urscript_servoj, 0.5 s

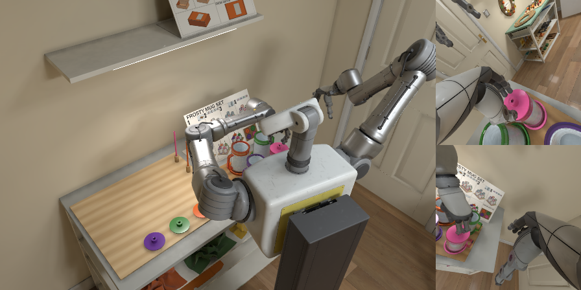R joints -3 146 -31 132 46 -3 88, 489 -466 386, 0 0 -100, 100 0 0, 104, tips 9 -10 133, 25 112 135, 7 113 135, -11 113 131. L joints 81 5 -71 77 90 -54 -24, 542 -291 218, 2 -4 -100, 26 97 -3, 41, tips 14 -22 134, 25 -80 136, 7 -79 136, -11 -43 71. Torso joints 811. Base. Camera -547 536 1320, 69 -33 -64, -42 -91 1
servoj([-0.0498, 2.5395, -0.5428, 2.2979, 0.8052, -0.0489, 1.5392]) # right
rq_move(0) # right
set_thumb([0.009, -0.010, 0.133]) # right
set_index([0.025, 0.112, 0.135]) # right
set_middle([0.007, 0.113, 0.135]) # right
set_ring([-0.011, 0.113, 0.131]) # right
servoj([1.4088, 0.0848, -1.2344, 1.3399, 1.5677, -0.9445, -0.4197]) # left
rq_move(154) # left
set_thumb([0.014, -0.022, 0.134]) # left
set_index([0.025, -0.080, 0.136]) # left
set_middle([0.007, -0.079, 0.136]) # left
set_ring([-0.011, -0.043, 0.071]) # left
set_torso([0.811])
set_base([0.000, 0.000, 0.0000])

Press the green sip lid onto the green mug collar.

servoj([-0.0491, 2.5393, -0.5448, 2.2969, 0.8054, -0.0476, 1.5378]) # right
servoj([1.3095, 0.3755, -1.2630, 1.7285, 1.5356, -0.9358, -0.3555]) # left
rq_move(145) # left
set_thumb([0.014, -0.021, 0.135]) # left
set_index([0.025, -0.082, 0.135]) # left
set_middle([0.007, -0.082, 0.135]) # left
set_base([0.000, 0.000, -0.0003])
